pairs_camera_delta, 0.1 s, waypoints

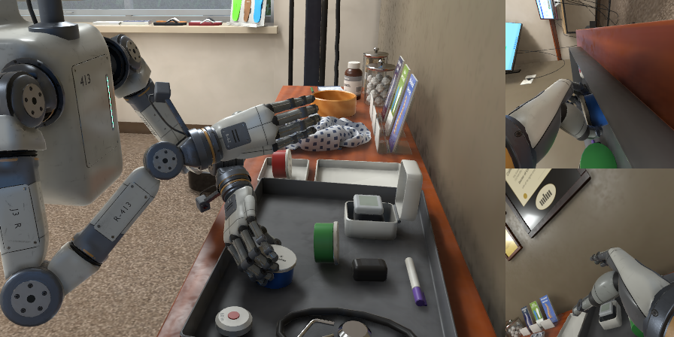R 48 -95 838, 57 -25 79, 76 -20 -61, 96, tips 15 -12 123, 21 106 124, 4 106 125, -13 107 122, -28 104 102. L 34 165 850, 71 70 -6, 41 -35 84, 65, tips 15 -7 124, 21 -88 125, 4 -87 125, -13 -81 121, -27 -84 109. Camera 505, -1 -93 -38

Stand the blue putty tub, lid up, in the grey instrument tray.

R: position x=+0 y=+0 z=+0 | L: position x=+0 y=+0 z=+0 rotation rx=-0.3 ry=+0.6 rz=-0.1 grip=-14 thumb thumb_x=+0 thumb_y=-1 thumb_z=+0 index index_x=+0 index_y=+1 index_z=+0 middle middle_x=+0 middle_y=+1 middle_z=+0 ring ring_x=+0 ring_y=+1 ring_z=+0
